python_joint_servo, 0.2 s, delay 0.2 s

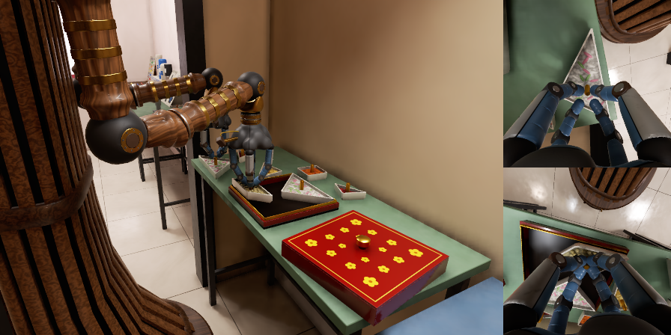R joints -25 -2 -9 105 -1 -103 -34, 439 6 79, -1 -1 -100, 37 93 -1, 6, tips 0 -14 178, 12 0 178, 0 12 178, -13 0 179. L joints -22 -20 29 117 10 -99 33, 395 338 69, 0 0 -100, -80 -60 0, 23, tips 0 21 179, 21 0 179, 0 -21 179, -21 0 178. Torso joints 582. Camera 164 -877 476, 28 89 -36, 95 -30 0
right.servo_j([-0.436, -0.040, -0.163, 1.836, -0.009, -1.802, -0.597])
right.gripper.move(0.006)
right.move_thumb(0.000, -0.014, 0.178)
right.move_index(0.012, 0.000, 0.178)
right.move_middle(0.000, 0.012, 0.178)
right.move_ring(-0.013, 0.000, 0.179)
left.servo_j([-0.391, -0.343, 0.507, 2.038, 0.167, -1.729, 0.577])
left.gripper.move(0.023)
left.move_thumb(0.000, 0.021, 0.179)
left.move_index(0.021, 0.000, 0.179)
left.move_middle(0.000, -0.021, 0.179)
left.move_ring(-0.021, 0.000, 0.178)
torso.move(0.582)

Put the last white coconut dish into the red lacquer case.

right.servo_j([-0.436, -0.044, -0.163, 1.819, -0.010, -1.780, -0.598])
right.gripper.move(0.000)
right.move_thumb(0.000, 0.009, 0.163)
right.move_index(-0.022, -0.001, 0.152)
right.move_middle(-0.001, -0.022, 0.152)
right.move_ring(0.022, -0.001, 0.152)
left.servo_j([-0.389, -0.345, 0.501, 2.015, 0.166, -1.702, 0.577])
left.move_index(0.021, 0.000, 0.178)
